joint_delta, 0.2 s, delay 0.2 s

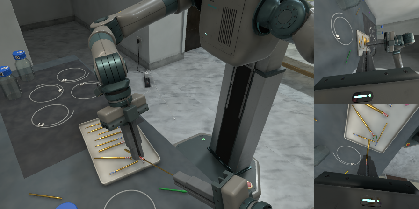R joints 76 -2 -80 79 -98 79 -26, 566 215 894, -8 33 -94, -97 -25 0, 6. L joints 23 78 -38 96 151 -59 -3, 526 375 943, 23 -91 -34, 8 -33 94, 3. Torso joints 691. Base. Camera 736 648 1425, -38 -70 -61, -88 48 0

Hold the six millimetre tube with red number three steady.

R500500500500500500500494 L510481493513476521520502 B500500500
